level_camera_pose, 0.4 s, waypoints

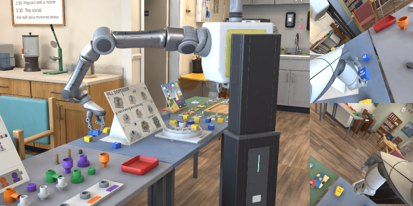R 439 397 2365, 0 100 0, 92 -1 -40, 35, tips 13 15 134, 16 86 135, 7 47 80, -11 43 71. L -292 518 1895, -1 100 0, -98 -1 21, 17, tips 15 -26 134, 17 -72 135, 7 -47 71, -11 -45 63. Base. Camera 600, 0 20 98, 100 0 0
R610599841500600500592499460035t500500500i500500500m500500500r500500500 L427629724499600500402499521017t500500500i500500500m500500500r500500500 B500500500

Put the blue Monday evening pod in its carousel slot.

R610599841500600500592500460035r500500499 L426604723500600500402500521003t501488497i501511497m500499496r500499498
